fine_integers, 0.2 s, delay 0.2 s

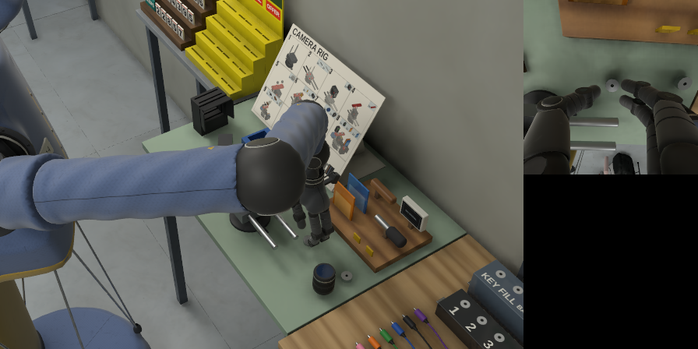R 732 -128 50, 0 0 -100, 35 -94 0, 32, tips 0 -28 177, 15 26 178, -15 26 178. Base. Camera 406 -1204 1342, 14 70 -70, 98 -20 -1
73151,-12829,5031,30923,5518,-44,3223,0,-2845,17654,1517,2615,17766,-1517,2642,17825,0,0,0

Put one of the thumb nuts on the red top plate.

73332,-12666,2079,30903,5515,65,3266,0,-2900,17646,1517,2657,17777,-1517,2645,17802,-1,0,-4
